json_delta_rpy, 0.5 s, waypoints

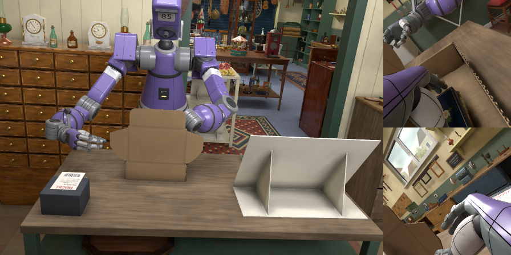R 605 -209 142, 2 98 -17, 99 1 17, 35, tips 15 22 125, 24 72 125, 6 72 125, -10 40 66. L 546 3 30, 0 -2 -100, -7 100 -2, 96, tips 15 13 123, 23 -106 124, 6 -106 126, -10 -40 66. Base. Camera 1776 22 630, -94 7 -33, 5 100 7

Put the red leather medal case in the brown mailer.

{"right": {"position": {"x": -1.0, "y": -0.2, "z": -0.5}, "grip": 0.38, "thumb": {"thumb_x": 0.1, "thumb_y": -0.3, "thumb_z": 0.1}, "index": {"index_x": 0.0, "index_y": 0.1, "index_z": 0.5}, "middle": {"middle_x": -0.2, "middle_y": -0.2, "middle_z": -1.0}, "ring": {"ring_x": 0.0, "ring_y": -0.5, "ring_z": -0.4}}, "left": {"position": {"x": -9.9, "y": 28.2, "z": 85.3}, "rotation": {"roll": 0.0, "pitch": -0.2, "yaw": 5.4}, "grip": 0.84, "thumb": {"thumb_x": 0.2, "thumb_y": -12.2, "thumb_z": 2.1}, "index": {"index_x": -0.1, "index_y": 11.5, "index_z": 1.9}, "middle": {"middle_x": 0.0, "middle_y": 12.1, "middle_z": 0.0}, "ring": {"ring_x": 0.0, "ring_y": -0.1, "ring_z": -0.6}}, "base": {"forward": -0.1, "left": -0.2, "turn_left": 0.0}}
